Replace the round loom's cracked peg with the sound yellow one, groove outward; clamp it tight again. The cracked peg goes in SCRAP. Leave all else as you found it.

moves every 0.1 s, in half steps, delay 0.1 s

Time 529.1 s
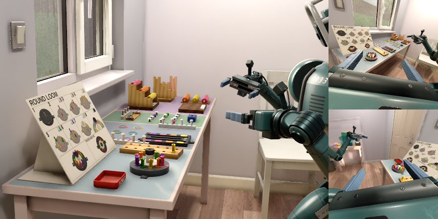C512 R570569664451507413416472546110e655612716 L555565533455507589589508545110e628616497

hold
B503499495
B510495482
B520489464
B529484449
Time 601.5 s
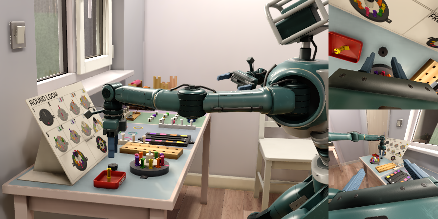C512 R568569707424507435436472572110e667612728 L458619606500600500508500600046e521562564

L501534498498498499500
L500534500
L500534500
L499534502
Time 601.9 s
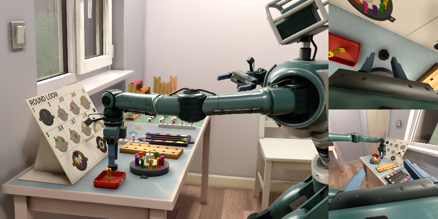C512 R568569707424507435436472572110e667612728 L458625605500600499507501600046e522565565

L502530501
L500522500
L500512500
L500504500
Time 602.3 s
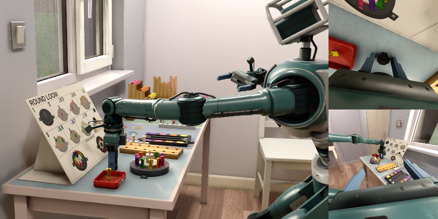C512 R568569707424507435436472572110e667612728 L458631605500600499507501600046e522568566

hold
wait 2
L500500500500500500477
hold
hold
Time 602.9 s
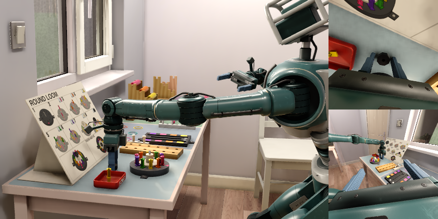C512 R568569707424507435436472572110e667612728 L459631605500600499507501600041e522568566

hold
hold
hold
hold
L500500500500500500490
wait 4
L500484500
L500466500
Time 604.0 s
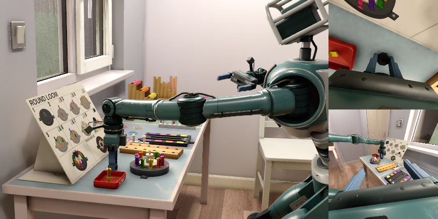C512 R568569707424507435436472572110e667612728 L459631605500600499507501600031e522568566

L503444499
L509430500500498500500
L520436502501490498500
L531454502501478498500
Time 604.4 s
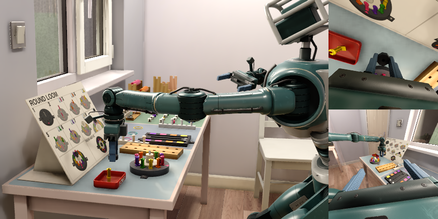C512 R568569707424507435436472572110e667612728 L459621605500600499506501600031e522563563

L540472502500470500500
L545484502498464499500
L547492502499462497500
L552494502501460498500
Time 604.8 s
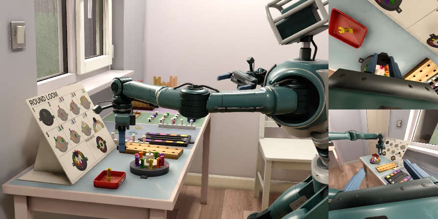C512 R569569707424507435436472572110e667612728 L467613606500600499486501599031e523561556

L552496502501460498500
L552496502499462497500
L551496504498462499500
L551496504500462500500
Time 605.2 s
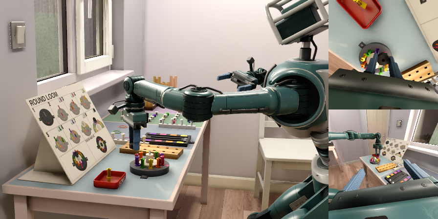C512 R568569707424507435436472572110e667612728 L478612606501600499458501591031e525561548

L546496501501466498500
L537498500499474497500
L526498503498482499500
L517498503500488500500
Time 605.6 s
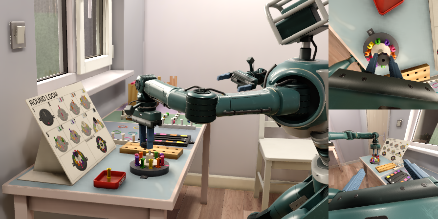C512 R568569707424507435436472572110e667612728 L487611606501600499438502578031e527561543

hold
hold
L500500500
hold
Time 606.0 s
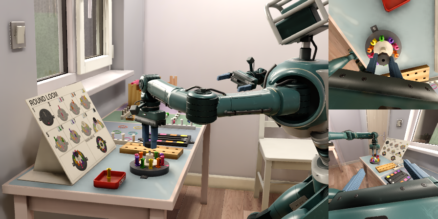C512 R568569707424507435436472572110e667612728 L490611607501600499433502575031e527561542

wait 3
L500502500
L500506500
L502510501
L502510501
L500510500499500502500
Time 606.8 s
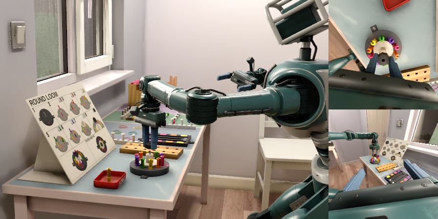C512 R568569707424507435436472572110e667612728 L490612607501600499434502575031e527561542

L500512500
L500512500
L500510500
L500510500
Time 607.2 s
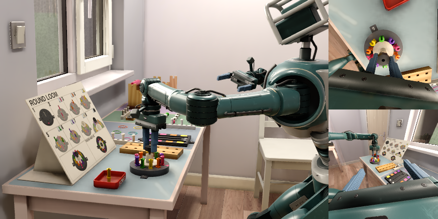C512 R568569707424507435436472572110e667612728 L490615607500600498433502575031e527562542

L500510500
L500508500
hold
hold
